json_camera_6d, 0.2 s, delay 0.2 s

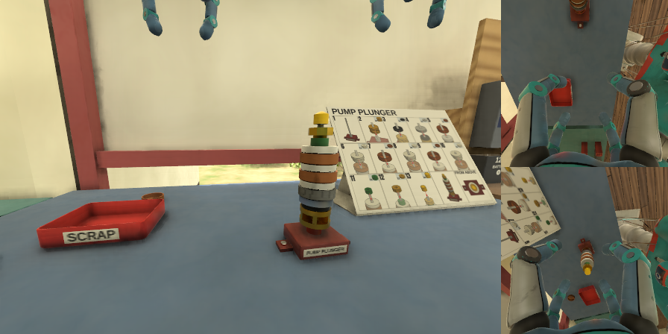R 222 -209 221, 0 99 17, -85 9 -53, 78, tips 0 -50 123, 42 0 123, 0 42 123, -42 0 123. L -85 -176 192, 0 99 17, 81 10 -58, 78, tips 0 50 124, 42 0 124, 0 -42 124, -42 0 124. Base. Head 8 10. Camera 178, 0 -99 -17
{"right": {"position": [0.222, -0.209, 0.221], "rotation": [0.535, 0.140, -0.833, -0.845, 0.088, -0.527], "gripper": 0.078, "thumb": [0.000, -0.050, 0.123], "index": [0.042, 0.000, 0.123], "middle": [0.000, 0.042, 0.123], "ring": [-0.042, 0.000, 0.123]}, "left": {"position": [-0.085, -0.176, 0.192], "rotation": [0.587, -0.134, 0.798, 0.810, 0.101, -0.578], "gripper": 0.078, "thumb": [0.000, 0.050, 0.124], "index": [0.042, 0.000, 0.124], "middle": [0.000, -0.042, 0.124], "ring": [-0.042, 0.000, 0.124]}, "base": [0.000, 0.000, 0.000], "head": [0.140, 0.167]}

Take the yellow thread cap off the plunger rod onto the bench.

{"right": {"position": [0.177, -0.174, 0.233], "rotation": [0.821, 0.098, -0.562, -0.570, 0.141, -0.809], "gripper": 0.046, "thumb": [0.000, -0.032, 0.123], "index": [0.027, 0.000, 0.123], "middle": [0.000, 0.027, 0.123], "ring": [-0.027, 0.000, 0.123]}, "left": {"position": [-0.108, -0.143, 0.181], "rotation": [0.799, -0.102, 0.593, 0.601, 0.133, -0.788], "gripper": 0.054, "thumb": [0.000, 0.036, 0.123], "index": [0.032, 0.000, 0.123], "middle": [0.000, -0.032, 0.123], "ring": [-0.032, 0.000, 0.123]}, "base": [0.000, 0.000, 0.000], "head": [0.140, 0.167]}
